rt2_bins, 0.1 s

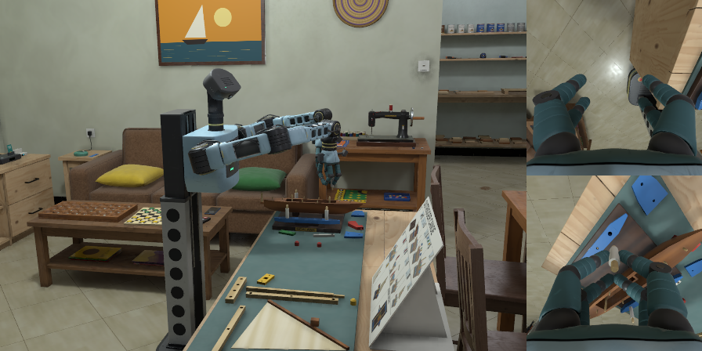R 496 93 149, -1 -1 -100, 67 -74 0, 8, tips 19 -12 130, 19 12 131, -19 6 128, -19 -7 128. L 440 396 160, 0 0 -100, 1 -100 0, 74, tips 19 45 131, 19 -45 131, -19 -45 131, -19 45 131. Base. Camera 694 -2080 687, -21 95 -23, 98 21 -2

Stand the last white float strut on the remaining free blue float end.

0 129 129 122 128 128 128 255 128 128 128 128 128 128 128 128 128 128 128 128 128 128 128 128 128 128 85 128 128 128 128 128 128 128 128 128 128 128 128 128 128 128
